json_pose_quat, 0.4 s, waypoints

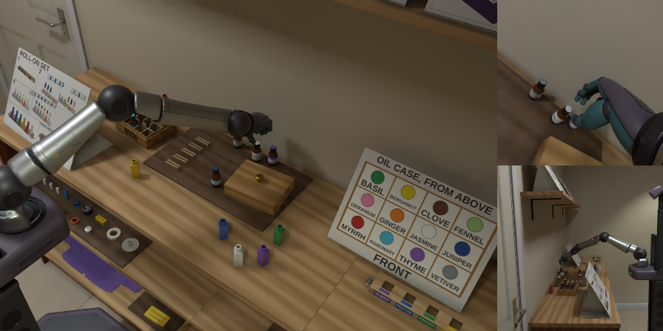R 774 -278 130, 26 4 -97, 95 16 26, 27, tips 15 26 125, 24 68 126, 6 68 125, -10 41 66, -21 39 60. Base. Camera -330 -1042 1207, 60 43 -67, 59 -80 2
{"arm": {"position": [0.774, -0.278, 0.130], "rotation": [0.084, 0.641, 0.756, 0.100], "gripper": 0.027, "thumb": [0.015, 0.026, 0.125], "index": [0.024, 0.068, 0.126], "middle": [0.006, 0.068, 0.125], "ring": [-0.010, 0.041, 0.066], "little": [-0.021, 0.039, 0.060]}, "base": [0.000, 0.000, 0.000]}

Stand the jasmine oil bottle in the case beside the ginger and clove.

{"arm": {"position": [0.786, -0.272, 0.116], "rotation": [0.082, 0.644, 0.754, 0.100], "gripper": 0.026, "ring": [-0.010, 0.041, 0.065]}}
